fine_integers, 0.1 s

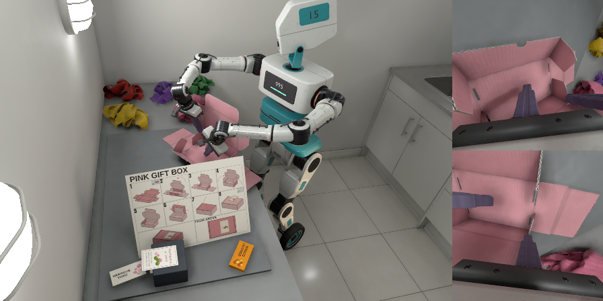R 478 -178 976, -38 5 -92, 13 -99 -11, 0. L 529 -47 935, -9 -50 -86, 10 -87 49, 0. Base. Camera 1261 909 1932, -52 -58 -63, -78 63 6
47776,-17841,97635,-29942,-2308,5888,0,52918,-4670,93518,26193,1059,-1554,0,0,0,0

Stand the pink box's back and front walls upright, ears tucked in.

47785,-17925,96429,-29953,-2301,5949,0,53751,-1737,97488,27023,1224,-1152,0,-12,3,1
